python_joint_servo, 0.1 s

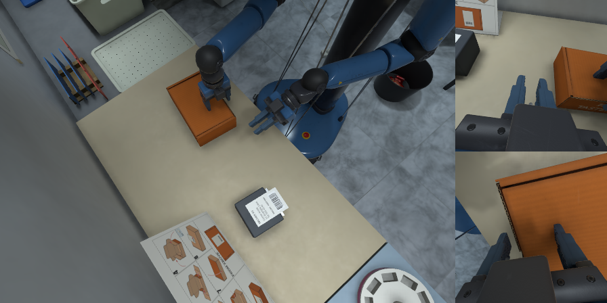R joints -25 27 70 0 -98 -66, 547 4 851, -1 0 -100, 100 1 -1, 70. L joints -10 -21 114 -18 -33 21, 494 178 895, 88 1 -47, 1 -100 0, 20. Torso joints 710. Base. Camera 703 442 1617, -12 -31 -94, -87 48 -5
right.servo_j([-0.435, 0.476, 1.227, 0.009, -1.715, -1.146])
right.gripper.move(0.070)
left.servo_j([-0.180, -0.372, 1.990, -0.319, -0.570, 0.362])
left.gripper.move(0.020)
torso.move(0.710)
base.move(0.000, 0.000, 0.000)

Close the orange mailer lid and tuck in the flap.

right.servo_j([-0.435, 0.479, 1.282, 0.010, -1.777, -1.145])
left.servo_j([-0.105, -0.370, 1.970, -0.201, -0.534, 0.343])
